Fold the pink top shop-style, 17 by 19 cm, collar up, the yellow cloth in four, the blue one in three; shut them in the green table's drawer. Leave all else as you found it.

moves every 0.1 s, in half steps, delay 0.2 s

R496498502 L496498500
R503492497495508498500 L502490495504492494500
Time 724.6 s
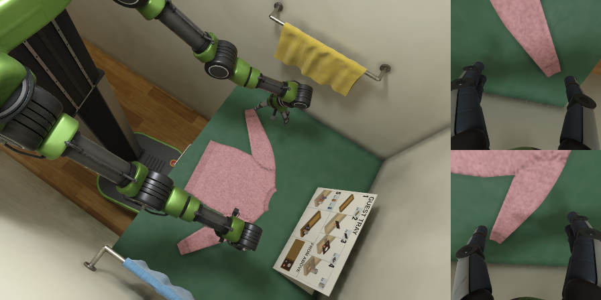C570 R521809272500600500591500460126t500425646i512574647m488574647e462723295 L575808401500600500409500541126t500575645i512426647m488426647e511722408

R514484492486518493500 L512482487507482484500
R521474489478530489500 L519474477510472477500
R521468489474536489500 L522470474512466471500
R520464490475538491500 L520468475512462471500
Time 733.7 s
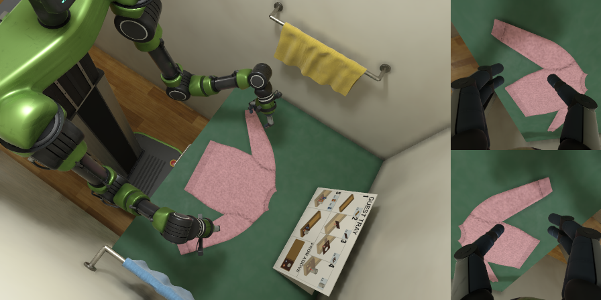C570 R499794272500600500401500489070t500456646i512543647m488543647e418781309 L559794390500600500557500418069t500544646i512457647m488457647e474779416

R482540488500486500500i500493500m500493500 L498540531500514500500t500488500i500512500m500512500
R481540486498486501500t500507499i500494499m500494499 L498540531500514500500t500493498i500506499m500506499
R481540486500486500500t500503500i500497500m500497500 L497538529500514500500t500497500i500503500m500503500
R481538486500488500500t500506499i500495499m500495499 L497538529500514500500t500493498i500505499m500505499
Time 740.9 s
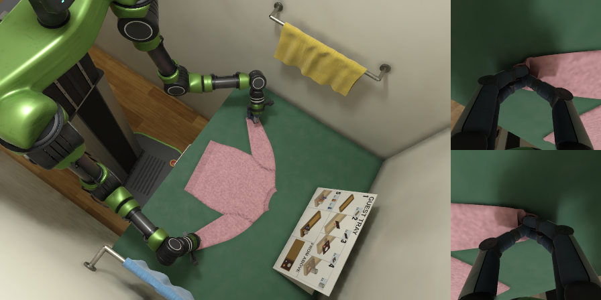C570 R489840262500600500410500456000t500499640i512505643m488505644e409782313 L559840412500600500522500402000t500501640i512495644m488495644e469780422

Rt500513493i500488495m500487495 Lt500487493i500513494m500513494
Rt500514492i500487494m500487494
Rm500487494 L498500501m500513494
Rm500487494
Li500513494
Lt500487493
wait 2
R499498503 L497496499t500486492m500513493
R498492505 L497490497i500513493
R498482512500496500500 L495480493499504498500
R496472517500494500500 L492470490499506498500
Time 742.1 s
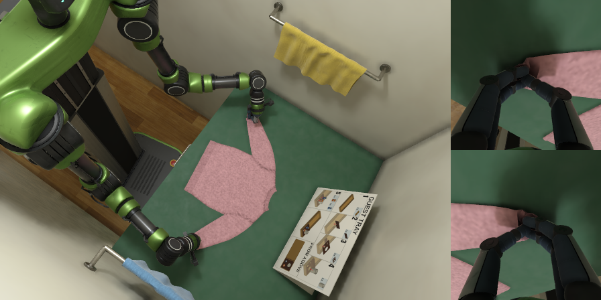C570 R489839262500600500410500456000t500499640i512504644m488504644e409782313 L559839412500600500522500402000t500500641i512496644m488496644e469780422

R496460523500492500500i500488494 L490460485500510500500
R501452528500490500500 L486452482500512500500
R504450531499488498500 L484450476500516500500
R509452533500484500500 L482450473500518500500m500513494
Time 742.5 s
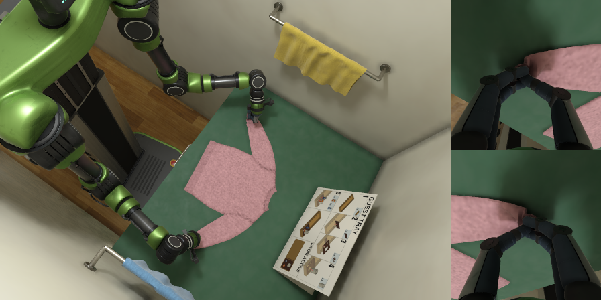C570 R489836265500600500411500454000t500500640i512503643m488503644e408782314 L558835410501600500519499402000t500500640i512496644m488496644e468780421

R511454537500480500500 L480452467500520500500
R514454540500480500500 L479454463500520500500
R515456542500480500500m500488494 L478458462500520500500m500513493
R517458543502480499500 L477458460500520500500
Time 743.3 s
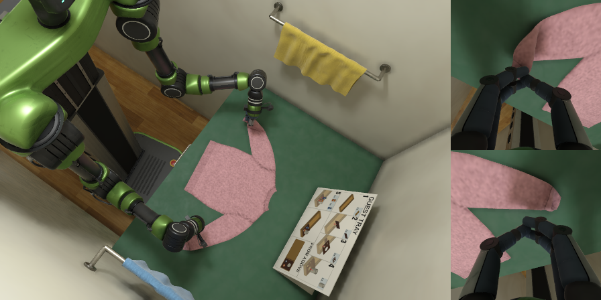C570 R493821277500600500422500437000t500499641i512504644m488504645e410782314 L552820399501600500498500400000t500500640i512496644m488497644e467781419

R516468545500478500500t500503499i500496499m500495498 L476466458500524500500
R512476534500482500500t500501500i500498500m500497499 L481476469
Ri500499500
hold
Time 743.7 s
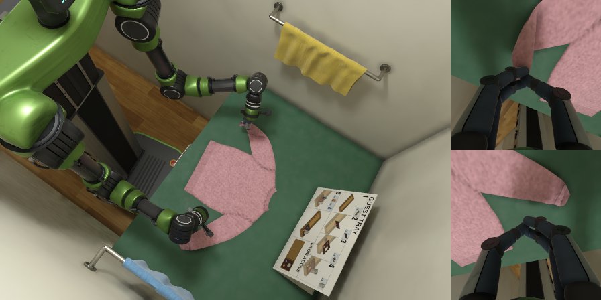C570 R496815283500600500430500429000t500497644i512504646m488504646e412782314 L549816393501600500487500401000t500500640i512496644m488497644e467781418

L497498499498502501500
R498498501
hold
hold
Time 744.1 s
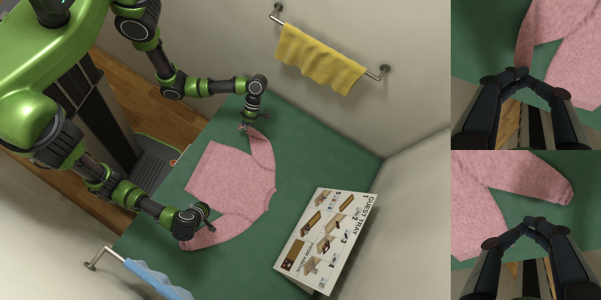C570 R497813287500600500435500424000t500496645i512504646m488504646e413782313 L547813389501600500481500402000t500500640i512496644m488497644e467781417

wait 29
R497500499m500498499 L497496497500502500500
R497502497500502500500t500499500i500499500m500499500 L494492491
R495504493500504500500t500492501i500507500m500507500 L490488485500506500500
R494506490500506500500t500484500i500518500m500517500 L486482476500510500500
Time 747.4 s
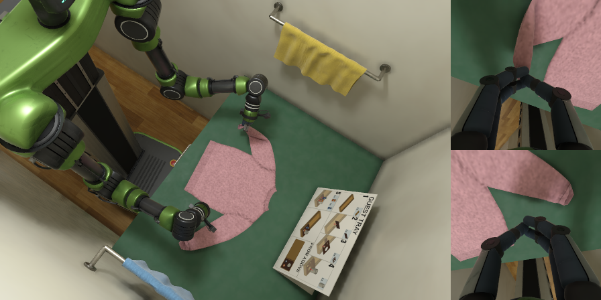C570 R497813287500600500435500424000t500496645i512504646m488504646e413782313 L547813390501600499481499402000t500500640i512496644m488497644e467781417

R492510486500508500500t500472501i500522500m500523500 L482478466500516500500
R492514481500508500500t500475500i500526500m500526500 L478476457500520500500
R492516480500510500500t500481500i500519500m500520500 L474478452501522502500
R490516476500512500500 L471482449501524502500
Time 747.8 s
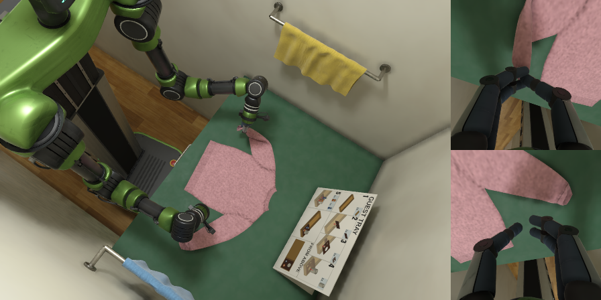C570 R497814285500600500433500426011t500486645i512514646m488513646e412782313 L546811387500600499477500403000t500500640i512496644m488497644e468780417

R490516476500512500500 L470488447501526502500i500514493
R490516476499512498500t500498500 L469494446500526500500
R490518476499512498500 L469502446500528500500
R488518477500514500500i500501500 L469512446500528500500
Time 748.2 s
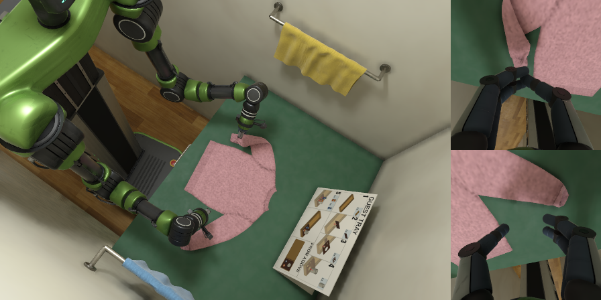C570 R495817281500600500428500431056t500463645i512536647m488536647e411782313 L541808378500600500463500407000t500500640i512497644m488497644e468780414

R488518477500514500500 L470520447500528500500
R488518477498512501500 L470526447500528500500
R490518476498512501500 L469530450498528501500t500492496i500509496m500509496
R490518476500512500500 L470532452498530501500t500498499i500504499m500504499
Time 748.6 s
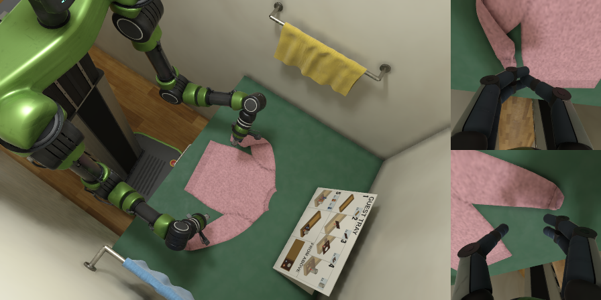C570 R494820278500600500424500435058t500462645i512536646m488537647e410782314 L537809370500600500450500413000t500500640i512497644m488497644e468780412

R490518476500512500500 L471532456498528501500t500504502i500499501m500499501
R490516476500512500500 L472534457500528500500t500506503i500497501m500497501
R490516476500512500500 L472538457500526500500i500497501m500497501
R488516477500512500500 L473542459500524500500
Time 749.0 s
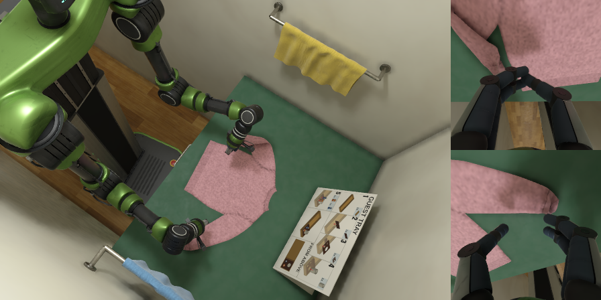C570 R492824273500600500419500442058t500462645i512537646m488537647e410782314 L531815360500600500435500424000t500502641i512496645m488496645e467780410

R488518477500514500500 L475544460500522500500
R490518476499514498500 L476548462497520499500t500493496i500506497m500506497
R491516478499512498500 L476550467497520499500t500484491i500513494m500513494
R491516478498512501500 L477550470498518501500t500480488i500516492m500516492
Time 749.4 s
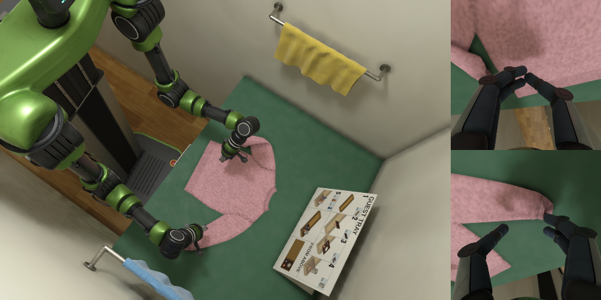C570 R491826269500600500415500447058t500462645i512537646m488537647e409782313 L528821354500600501426500433000t500506644i512493646m488493646e467780408

R491514482498510501500 L479546476500518500500t500488493i500510495m500510495
R494510485500508500500 L485538480500514500500t500496498i500504498m500504498
R495506489500506500500 L488528486500510500500t500503502i500499501m500499501
R497504493 L492518490500506500500t500506503i500496502m500496502
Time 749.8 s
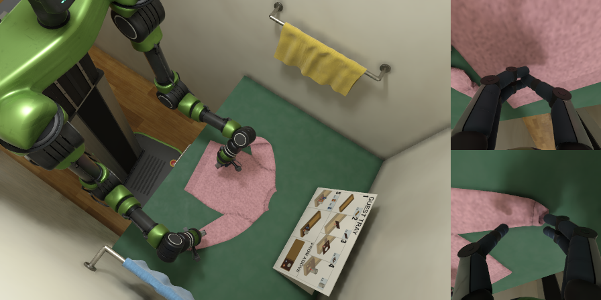C570 R490829266500600500412500453058t500462645i512537646m488537647e409782313 L524829348500600500419500442000t500501641i512497644m488497644e467780407

R497502497 L494510496
hold
Lt500498499i500502499m500502499
Lt500488493i500510495m500510495
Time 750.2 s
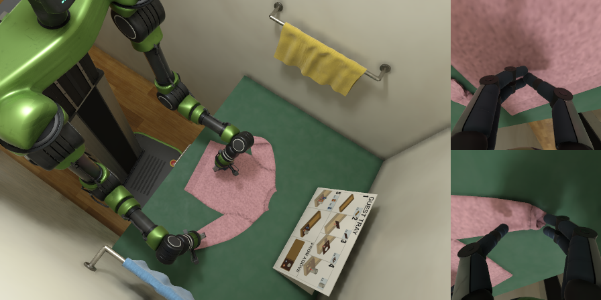C570 R489831263500600500410500456058t500462645i512537646m488537647e409782313 L522834346500600500415500447000t500506643i512494646m488494646e467780406

Lt500480487i500517491m500517491
Lt500484490i500513493m500513493
Lt500492496i500507497m500507497
R501502502 Lt500499501i500501500m500501500
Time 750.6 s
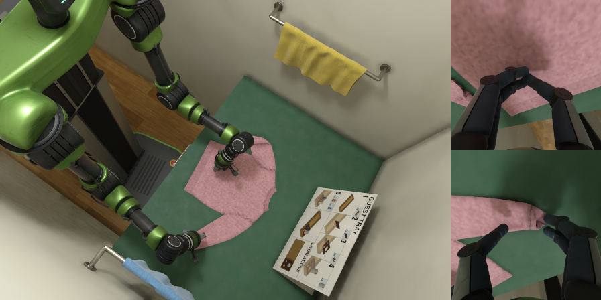C570 R489831263500600500410500456058t500462645i512537646m488537647e409782313 L522834346500600500415500447000t500502641i512497644m488497644e467780406

R502506504 Lt500508505i500497503m500497503
R504510505 Lt500505504
R506516504 Lt500506502i500497501m500497501
R508522503 Lt500497498i500503498m500503498
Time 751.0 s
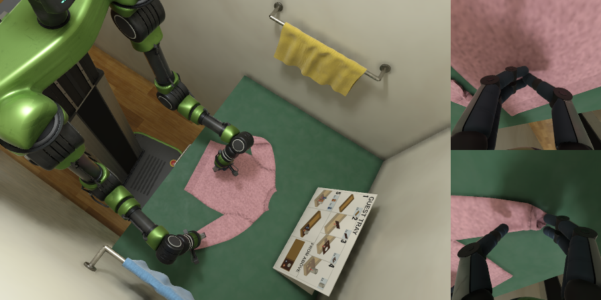C570 R489831263500600500410500456058t500462645i512537646m488537647e409782313 L522834346500600500415500447000t500503643i512496645m488496645e467780406

R506526504 Lt500486492i500512494m500511494
R503528503 Lt500478487i500518491m500518491
R501526502 Lt500483490i500514493m500514493
R501524502 Lt500491495i500508496m500508496
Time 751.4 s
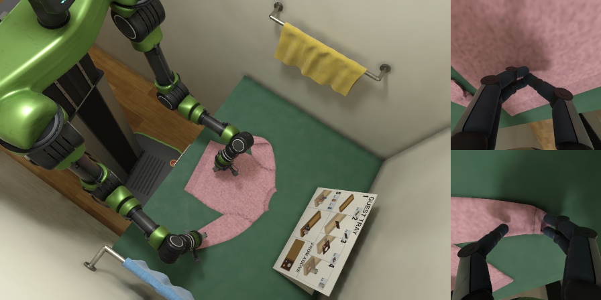C570 R490835264500600500410500456058t500462645i512537646m488537647e410782313 L522834346500600500415500447000t500505643i512496645m488496645e467780406

R501518502 Lt500498499i500502499m500502499
R499514503 Lt500504502i500497501m500497501
Lt500504502m500497502
Li500498501
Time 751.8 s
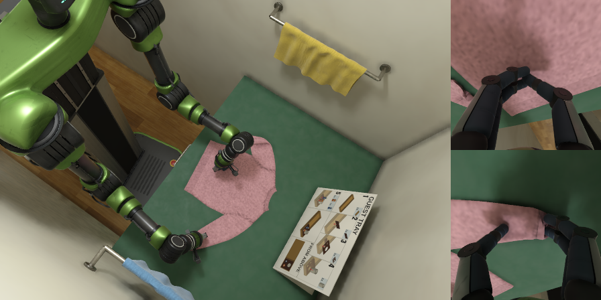C570 R491839264500600500410500456058t500462645i512537646m488537647e410782313 L522834346500600500415500447000t500503642i512497645m488497645e467780406

Lm500499501
Rt500499500
Ri500500501 Lt500492496i500506497m500507496
Lt500483491i500514493m500514493
Lt500480488i500517491m500517491
Rt500505500i500496500m500496500 Lt500488493i500511495m500511495
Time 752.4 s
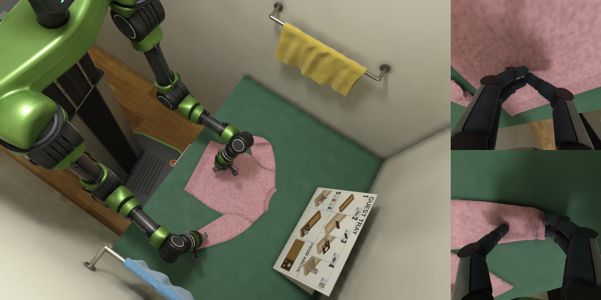C570 R491839264500600500410500456058t500463645i512537646m488537647e410782313 L522834346500600500415500447000t500506644i512495646m488495646e467779406

R499506503t500511498i500492499m500492499 Lt500495498i500505498m500505498
Rt500514498i500489499m500489499 Lt500502501i500500501m500500501
Rt500515497i500487498m500488498 Lt500505502i500497501m500497501
R501506502i500487499
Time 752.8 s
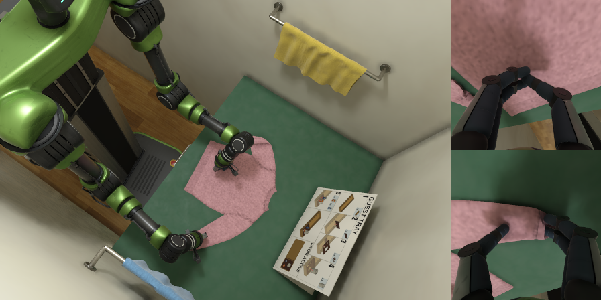C570 R491839264500600500410500456056t500463645i512537646m488536647e410782313 L522834346500600500415500447000t500502641i512498645m488498645e467779406

Rt500505499i500489499m500495499
R503504503t500499501i500492500m500500501
R504504505t500493503i500496501m500505502 Lt500497499i500503499m500503499
Rt500490503i500498501m500508502 Lt500488494i500510495m500510495
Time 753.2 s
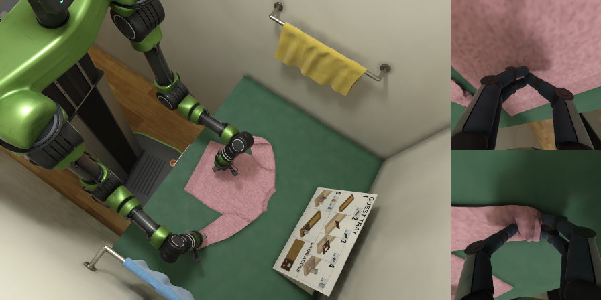C570 R491839264499600499410499456033t500478642i512533645m488524645e410782313 L522834346500600500415500447000t500506643i512495646m488495646e467779406

Rt500490502 Lt500480488i500517491m500517491
Rt500490501 Lt500483490i500514493m500514493
Rt500493501i500493500m500501500 Lt500491496i500508497m500508497
Rt500498501i500498500 Lt500498499i500502499m500502499
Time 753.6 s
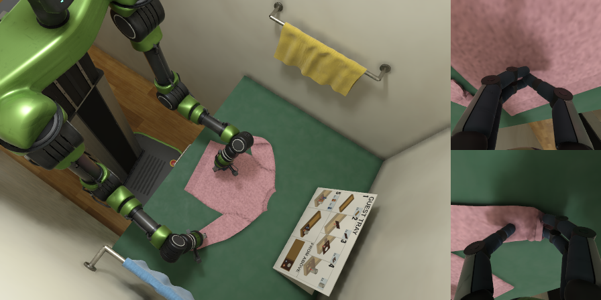C570 R491839264499600499410499456042t500473645i512535646m488529647e410782313 L522834346500600500415500447000t500503642i512498644m488498645e467779406

Rt500505500i500496500m500496500 Lt500505502i500497501m500497501
Rt500511498i500492499m500492498 Li500497501m500497501
Rt500516496i500487498m500488497
R500506504t500520494i500481497m500485496 Lt500502501
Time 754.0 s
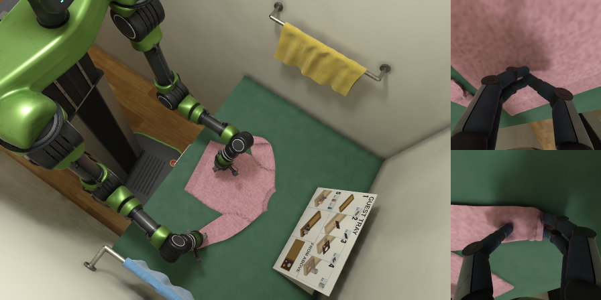C570 R492839264500600500410500456046t500470645i512536646m488530647e410782313 L522834346500600500415500447000t500504642i512497645m488497645e467779406

R502506504m500488497
R504504505t500507498m500493499 Lt500492497i500506497m500507497
R504504505t500500501i500489499m500498501 Lt500483491i500514493m500514493
Rt500495503i500494500m500502502 Lt500480488i500517491m500517491
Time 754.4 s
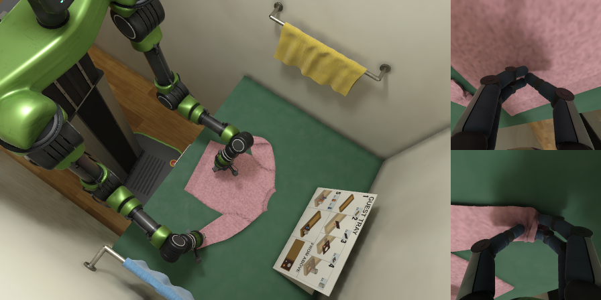C570 R491839264499600499410499456016t500489640i512528645m488515643e410782313 L522834346500600500415500447000t500507643i512495646m488495646e467780406

R502502506t500489504i500498501m500508502 Lt500488493i500511495m500511495
Rt500486505i500499502m500510503 Lt500495498i500505498m500505498
R502504504t500488503m500509502 Lt500502501i500500501m500499500
Rt500492502 Lt500505502i500497501m500497501
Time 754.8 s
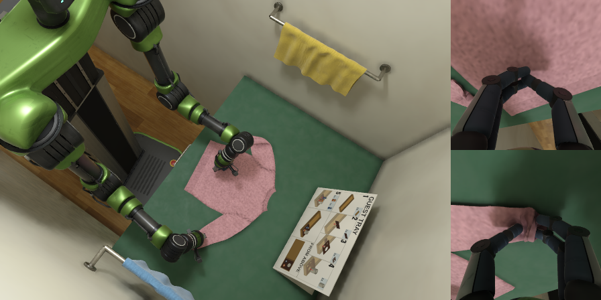C570 R492839264500600499410499456020t500484643i512525645m488517645e410782312 L522834346500600500415500447000t500502641i512498645m488498645e467779406

Rt500496502i500497501m500501501
Rt500501500i500498500m500498500
R502506504t500507499i500495499m500494499
Rt500511496i500491497m500491497 Lt500497499i500503499m500503499
Rt500512496i500489497m500491497 Lt500488494i500510495m500510495
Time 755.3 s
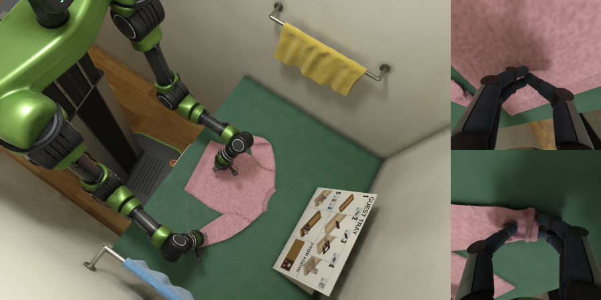C570 R492839265500600499410499456030t500477645i512526647m488523647e410782312 L522834346500600500415500447000t500506643i512495646m488495646e467779406

Rt500512496i500486497m500490497 Lt500480488i500517491m500516491
R502504504t500506498m500494499 Lt500484491i500514493m500514493
Rt500502500i500492499m500497500 Lt500492496i500508497m500508497
Rt500498502i500496500m500500501 Lt500499500i500502500m500502500
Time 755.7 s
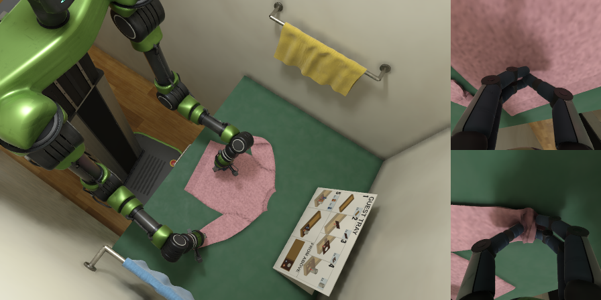C570 R492839265500600499410499456014t500488642i512524645m488514644e410782312 L522834346500600500415500447000t500504642i512497645m488497645e467780406

Rt500496503i500498501m500502502 Lt500505502i500497501m500497501
Rt500495503i500499502m500503502 Lt500505502i500497501m500497501
hold
Ri500499501 Lt500502501
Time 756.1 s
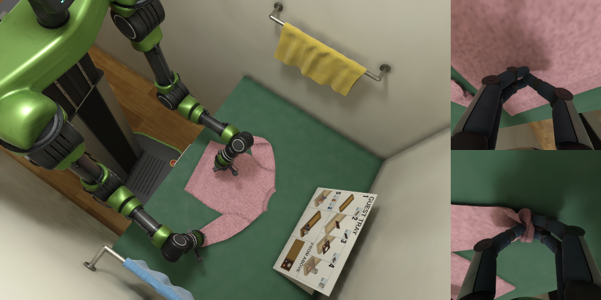C570 R493839265500600500410500456008t500490642i512519644m488511644e410782312 L522834346500600500415500447000t500504642i512497645m488497645e467780406

Lt500500501
Rt500498501 Li500501500m500501500
Lt500490496i500508497m500508497
R499504503t500497502m500502501 Lt500482490i500515493m500515493
Rt500496502i500498501 Lt500480488i500517491m500517491
Ri500497501m500502501 Lt500487493i500511494m500511494
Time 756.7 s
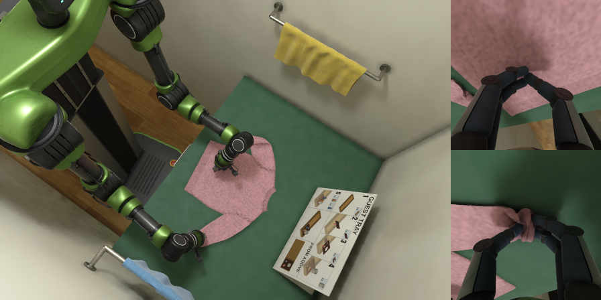C570 R493839265500600499410500456011t500488644i512519646m488513646e411782312 L522834346500600500415500447000t500504643i512497646m488497646e467779406

R499504503t500497501i500500501 Lt500494497i500505497m500505497
Rt500501500i500499500m500498500 Lt500501501i500499500m500499500
Rt500505498i500496499m500495498 Lt500505502i500497501m500497501
Rt500510496i500493498m500492497
R499504503t500514493i500488496m500488495 Lt500503501
Rt500518491i500483494m500485494
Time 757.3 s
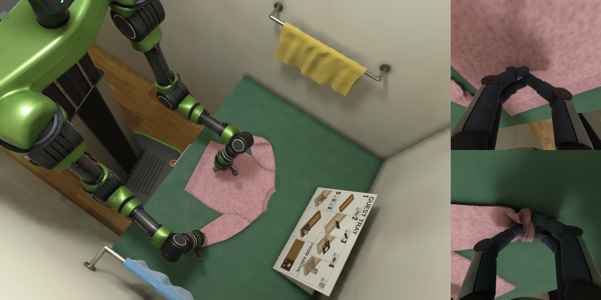C570 R493839265500600500410500456011t500488644i512518646m488513646e411782312 L522834346500600500415500447000t500504643i512496646m488496645e467779406

Rt500515492i500484494m500485494
Lt500492496i500507497m500506497
Rt500514492m500484493 Lt500483491i500514493m500513493
Ri500489496 Lt500480488i500517491m500517491
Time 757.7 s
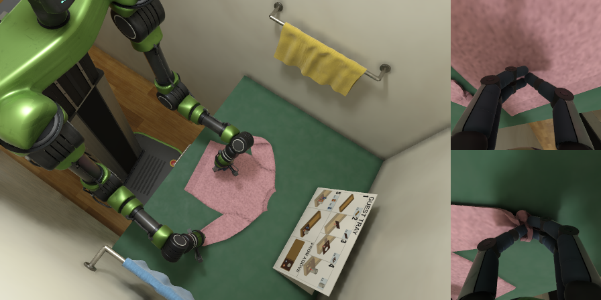C570 R493840265500600500410500456000t500496641i512510643m488509645e411782312 L522834346500600500415500447000t500506644i512495646m488495646e467780406

Lt500487493i500511495m500511495
Lt500495498i500505498m500505498
Lt500501501i500499500m500500501
Lt500505502i500497501m500497501
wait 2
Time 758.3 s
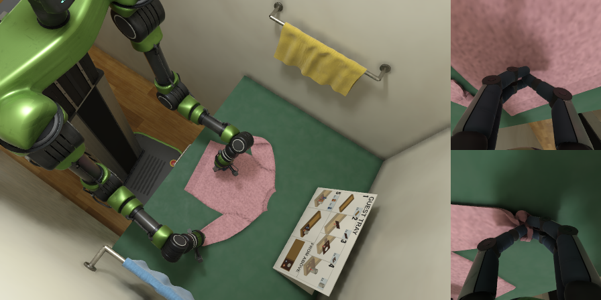C570 R493840265500600500410500456000t500496641i512510644m488509645e411782312 L522834346500600500415500447000t500502642i512498645m488498645e467780406

hold
Lt500497499i500503499m500503499
Lt500488494i500510495m500510495
Lt500484491i500513493m500513493
R499498503 L500498504t500494496i500504497m500504497
R500494504 L502496506500496500500t500503500i500497500m500497500
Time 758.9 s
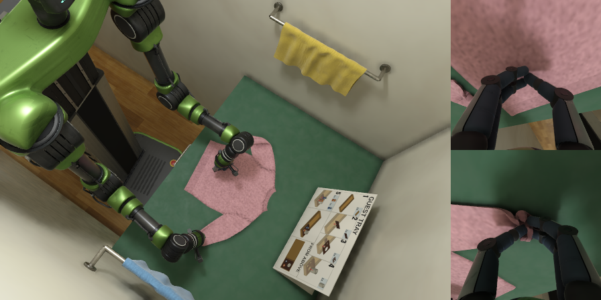C570 R493840265500600500410500456000t500496641i512510644m488509645e410782312 L522834346500600500415500447000t500504643i512497645m488496645e467780406

R500488506500498500500 L505490511500492500500t500519503i500483502m500482502
R503482507t500515492 L507484517500486500500t500525503i500480502m500480502
R505474511499496498500 L510480524499480498500t500530503i500468502m500475502
R505468513499494498500i500489495m500484493 L511476528499474498500t500522501i500476501m500477501
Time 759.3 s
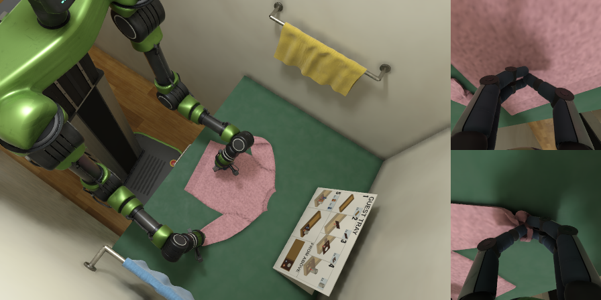C570 R493839265500600500410500456000t500496641i512510644m488509645e410782312 L522834346500600500416500445000t500507642i512494645m488493645e467780406

R508464519500492500500 L515470533500470500500
R509460522500490500500 L517468536500466500500
R513458527500484500500 L518468540500464500500i500498500
R515456533500480500500 L518470540500462500500t500500501m500499500
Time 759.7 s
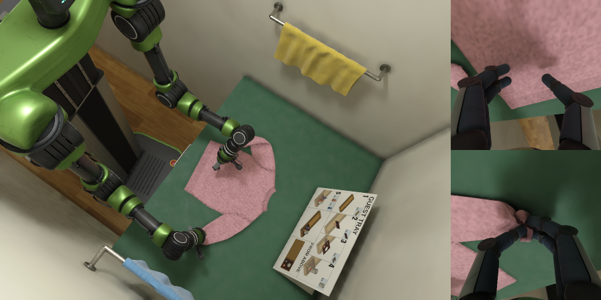C570 R494835267500600500411500454000t500496641i512510644m488509645e410782313 L524831350500600500423500436051t500535645i512466647m488468647e465780408

R516458539500476500500 L518472540500462500500
R517458543500476500500 L518474538500462500500
R517462543500476500500 L518478538500462500500
R518464544500474500500 L520482537500462500500
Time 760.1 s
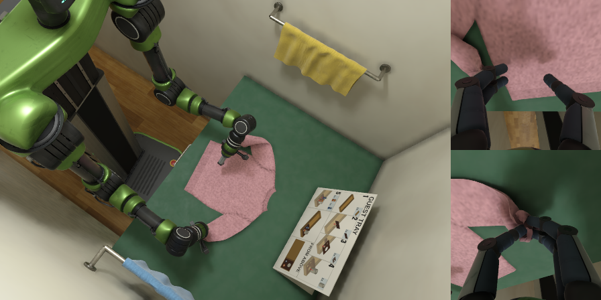C570 R496828272500600500417500444000t500496641i512510644m488509645e412782312 L528825357500600500440500420059t500538646i512462647m488463647e463781411

R519466546500474500500 L520484537500460500500
R520468548502474499500 L520488537500458500500
R520468548502474499500 L518488538500456500500
R520470548502474499500 L517490536499456498500
